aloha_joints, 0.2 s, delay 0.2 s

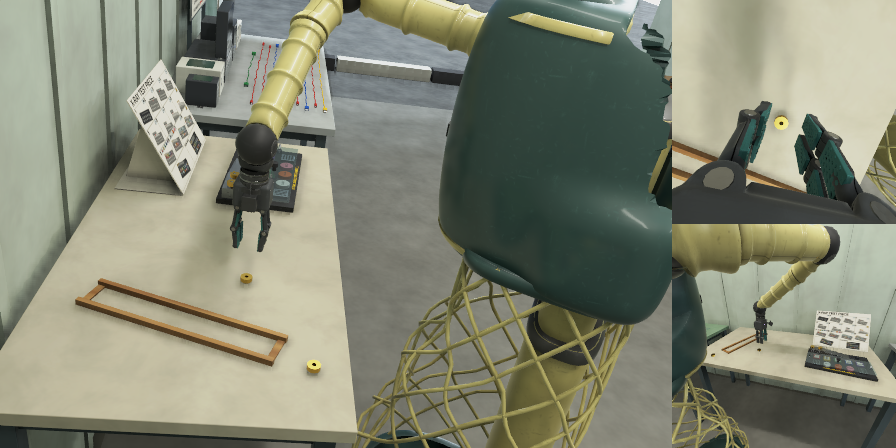R joints 99 5 54 107 -90 -54 -12, 563 146 103, 0 -1 -100, -94 -35 1, 43. Torso joints 844. Base. Camera -65 1193 835, 33 -81 -48, -89 -44 13
[1.736, 0.095, 0.946, 1.867, -1.576, -0.949, -0.212, 0.38, 0.844, 0.000, 0.000, 0.000]

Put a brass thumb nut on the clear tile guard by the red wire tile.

[1.694, 0.040, 0.939, 1.830, -1.607, -0.933, -0.249, 0.39, 0.847, 0.000, 0.000, 0.000]
